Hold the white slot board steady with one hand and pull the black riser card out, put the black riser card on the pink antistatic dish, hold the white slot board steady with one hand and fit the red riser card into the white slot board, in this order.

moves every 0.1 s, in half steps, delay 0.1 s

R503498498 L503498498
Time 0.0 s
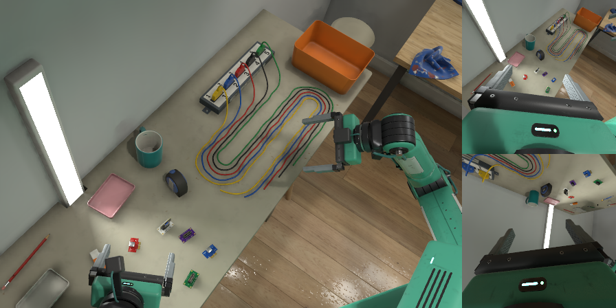C559 R575729392421559516501528404110e676767392 L484714317508557581599501490110e459759224

R503496498 L503494498
R503488498e500490500 L503488498e500488500
R502478499e500480500 L502476499e500478500
R502466499e500470497 L503466498e502468499
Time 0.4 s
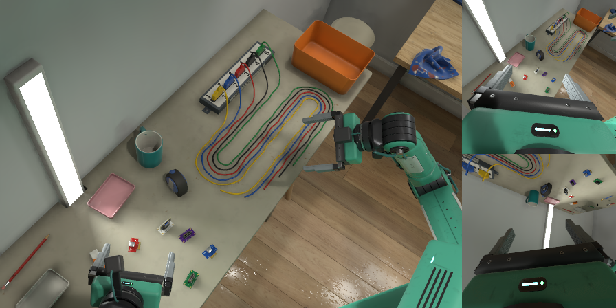C559 R575727392421559516501528404110e676766392 L484712317508558581599501490110e459758224

R503458498e500462497 L503458498e502460499
R504450499e500454500 L504450499e500450500
R504444499e498448504 L504442499e494444502
R503444498e496450505 L503444498e494446502
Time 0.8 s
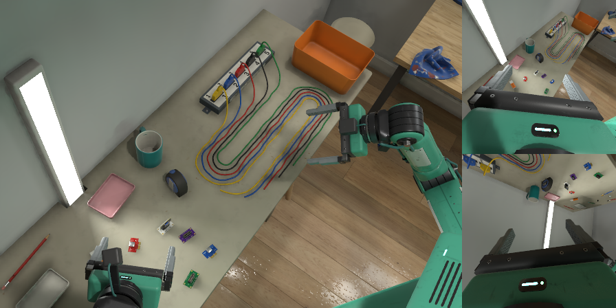C559 R575718392421559516501528404110e676758392 L484703317508558581599501490110e459749224

R502452499e497456502 L502452499e498452501
R502456499e500458500 L502456499e500456500
R503458498e502460499 L503458498e502458499
R503456498e502460499 L503456498e500458500
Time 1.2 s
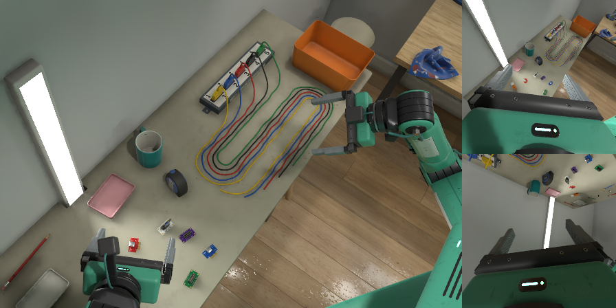C559 R575708392421559516501528404110e676747393 L484693317508558581599501490110e458738225

R503456498e500458500 L504454499e500456500
R503454498e500456500 L504452499e500454500
R503454498e500458500 L503454498e500454500
R504454499e500458500 L503454498e500456500
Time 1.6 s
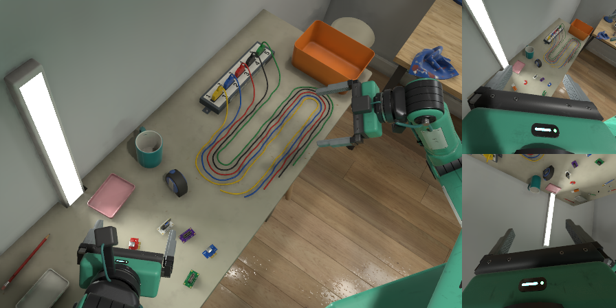C559 R575698392421559516501528404110e676738393 L484683317508558581599501490110e458729225

R504454499e500458500 L503456498e500456500
R502456499e500458500 L503456498e500456500
R502458499e500460500 L503458498e500458500
R503460498e499462498 L503458498e500460500
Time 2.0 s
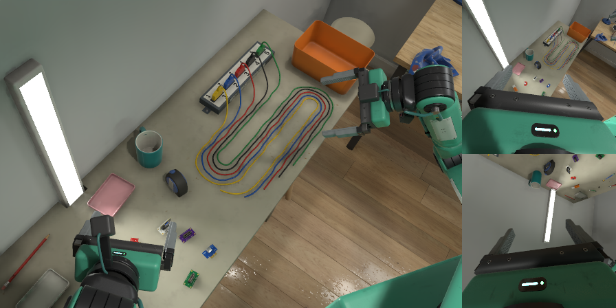C559 R575689392421559516501528404110e676729393 L484674316508558581599501490110e458720225

R503458498e500462497 L504458499e500460500
R503456498e500458500 L504454499e500456500
R503456498e500458500 L503454498e499456498
R504458499e502462499 L503458498e500460497
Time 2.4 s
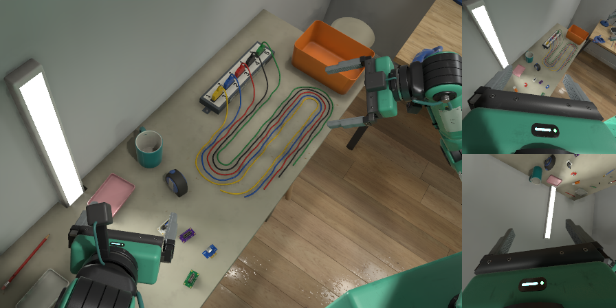C559 R575680392421559516501528404110e676720393 L484665317508557581599501490110e458711225

R504466499e502466496 L503466498e505466496
R503476498e504476495 L503476498e505476496
R503488498 L503486498
hold
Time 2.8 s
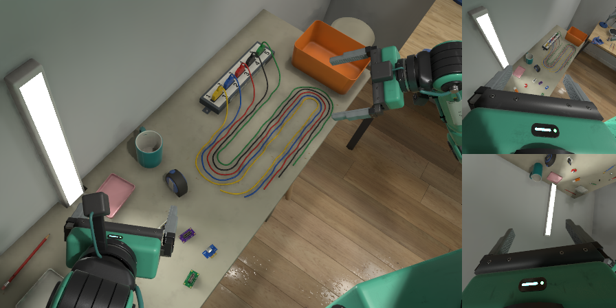C559 R575674392421559516501528404110e676712392 L484659316508558581599501490110e459704224

hold
hold
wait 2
L504498499
L507498503503502500500
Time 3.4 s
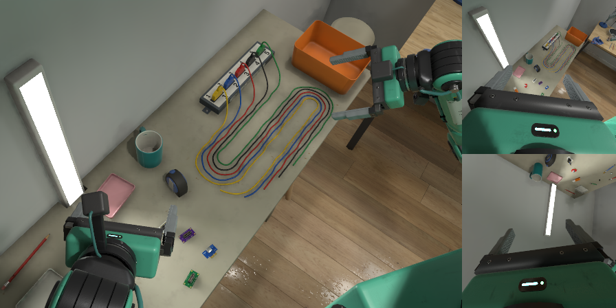C559 R575674392421559516501528404110e676712392 L484659316508558581599501490110e459704224

L509500509504508499500
L513502515508512497500
L516502523511516495500
L519502526515520494500
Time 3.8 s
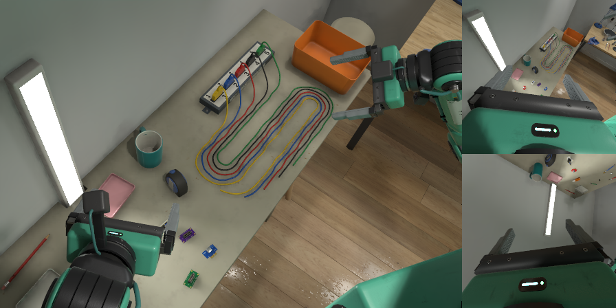C559 R575674392421559516501528404110e676712392 L485659319512555583599500485110e459705224

L521500532520522490500
L523500535526522489500e519534496
L522498538531522488500e521538495
L521496539535522487500e523544501
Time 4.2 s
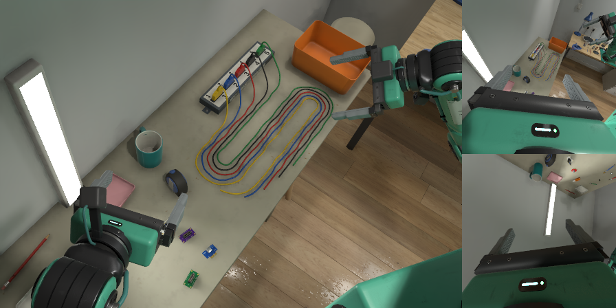C559 R575674392421559516501528404110e676712392 L489660326529541586595497470110e462712224

L514494544540520484500e527548503
L507492544545514480500e531552502
L497492544546506479500e534554503
L487496544550498477500e538556505
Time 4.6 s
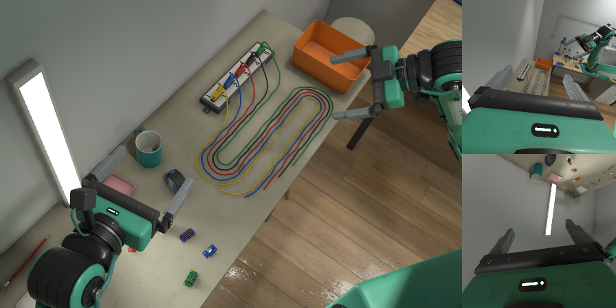C559 R575674392421559516501528404110e677712392 L492659335544512589590497456110e468722224

L475502545549490475500e541558505
L463514544546482472500e545560507
L450526543539472469500e549558509
L441544545534462468500e551558510
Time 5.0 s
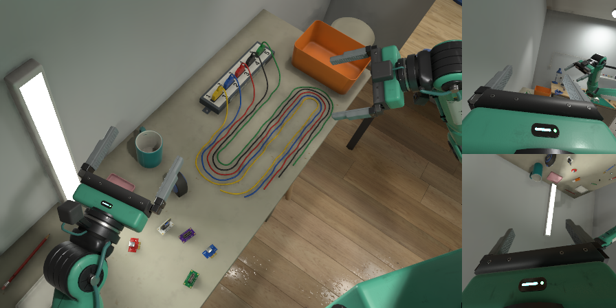C559 R575674392421559517501528404110e676712392 L486660345537472589592496460110e476734226

L438564544525456467500e554554510
R503498498 L439588542514450468500e557552511
L445612540502446469500e558550512
L455632537491446470500e558546512
